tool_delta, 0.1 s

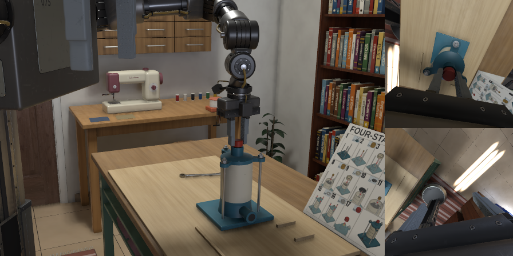R -94 43 477, 0 100 0, -22 0 -98, 110. L 127 340 1139, 0 100 0, 89 0 45, 29. Base. Camera 579, 0 26 97, 100 0 0

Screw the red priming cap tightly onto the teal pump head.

R500500500500500500500 L499500500500500559497 B500500500
